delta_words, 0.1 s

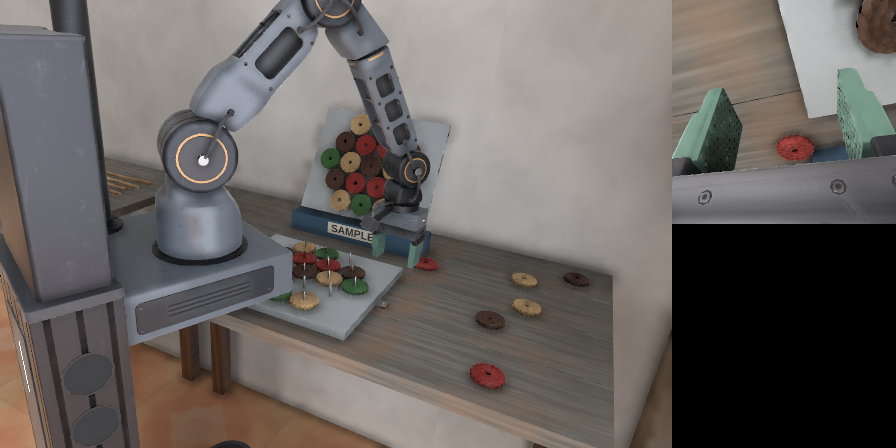R 149 437 940, 0 100 0, -85 0 52, 68. Base. Camera 524, 2 37 93, 100 -6 0

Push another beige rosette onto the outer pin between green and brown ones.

R right 49 near 21 tipaway 0 B500500500
